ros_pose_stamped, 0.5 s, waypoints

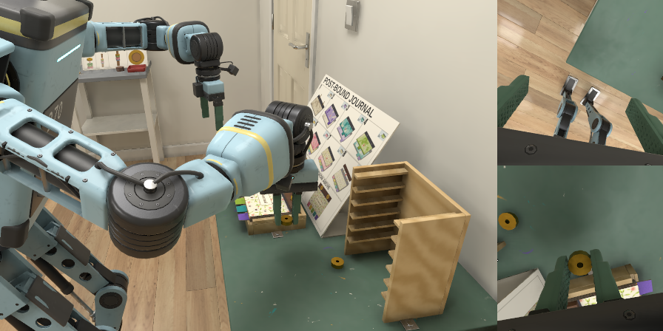R 550 -208 93, 0 -1 -100, -100 9 0, 24. L 434 225 161, 0 0 -100, 27 -96 0, 110. Base. Camera 390 -822 543, 12 88 -46, 99 -16 -3
right_pose: {position: {x: 0.5502, y: -0.2077, z: 0.0933}, orientation: {x: 0.676, y: -0.737, z: 0.001, w: 0.003}}
right_gripper: {position: 0.0242}
left_pose: {position: {x: 0.4338, y: 0.2250, z: 0.1606}, orientation: {x: 0.991, y: 0.137, z: -0.002, w: 0.000}}
left_gripper: {position: 0.1100}
base: {forward: 0.0000, left: 0.0000, turn_left: 0.000}

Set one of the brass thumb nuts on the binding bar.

right_pose: {position: {x: 0.5629, y: -0.1525, z: 0.1092}, orientation: {x: 0.932, y: -0.361, z: 0.000, w: 0.000}}
right_gripper: {position: 0.0143}
left_pose: {position: {x: 0.4336, y: 0.2248, z: 0.1607}, orientation: {x: 0.991, y: 0.137, z: -0.002, w: 0.000}}
base: {forward: 0.0001, left: -0.0002, turn_left: 0.000}
